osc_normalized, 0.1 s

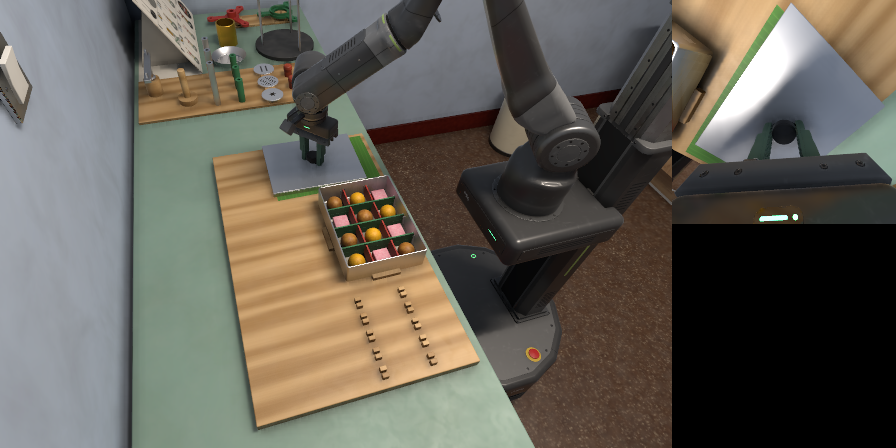R 527 -237 47, 0 0 -100, 70 -72 0, 31. Base. Camera 721 536 749, -21 -61 -77, -96 28 3

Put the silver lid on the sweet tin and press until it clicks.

[0.000, 0.000, 0.000, 0.000, 0.000, 0.000, 0.99, 0.000, 0.000, 0.000]
